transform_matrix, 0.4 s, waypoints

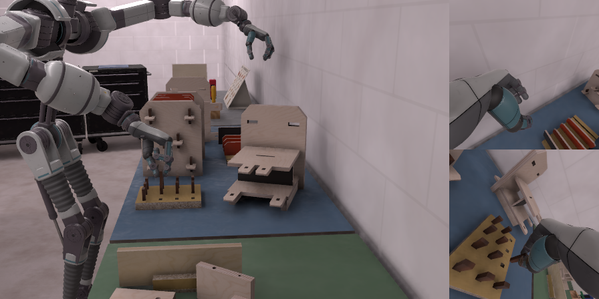R 562 -502 115, 18 -42 -89, 98 13 13, 0, tips 21 47 153, 24 71 155, 8 56 79. L 811 356 416, -1 -47 -88, -100 2 -1, 42, tips 21 -27 153, 34 -89 154, 9 -89 154. Base. Camera 960 -1846 565, -14 95 -26, 99 14 -1
right matrix: -0.059 0.982 0.178 0.562 0.897 0.131 -0.422 -0.502 -0.437 0.135 -0.889 0.115; gripper: 0.000; thumb: 0.021 0.047 0.153; index: 0.024 0.071 0.155; middle: 0.008 0.056 0.079
left matrix: -0.024 -1.000 -0.005 0.811 -0.882 0.024 -0.472 0.356 0.471 -0.007 -0.882 0.416; gripper: 0.042; thumb: 0.021 -0.027 0.153; index: 0.034 -0.089 0.154; middle: 0.009 -0.089 0.154
base: 0.000 0.000 0.000

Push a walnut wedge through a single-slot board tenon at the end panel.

right matrix: -0.059 0.982 0.179 0.583 0.897 0.131 -0.422 -0.439 -0.438 0.135 -0.889 0.195; thumb: 0.023 0.063 0.148; index: 0.026 0.056 0.150
left matrix: -0.024 -1.000 -0.006 0.812 -0.882 0.024 -0.471 0.356 0.471 -0.006 -0.882 0.415; gripper: 0.041; middle: 0.010 -0.089 0.155
base: 0.000 0.000 0.001
